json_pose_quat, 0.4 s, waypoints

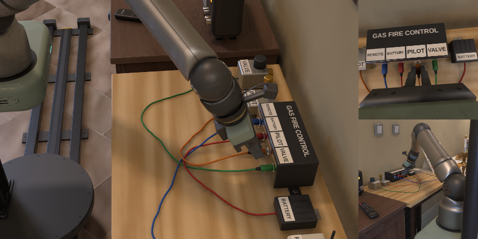R 631 -415 49, 47 1 -88, 1 -100 -1, 12. Base. Camera 402 -1149 838, 7 73 -68, 100 -9 0
{"arm": {"position": [0.631, -0.415, 0.049], "rotation": [0.004, -0.970, -0.006, -0.242], "gripper": 0.012}, "base": [0.000, 0.000, 0.000]}

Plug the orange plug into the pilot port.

{"arm": {"position": [0.648, -0.414, 0.050], "rotation": [0.003, -0.969, -0.006, -0.247], "gripper": 0.000}}
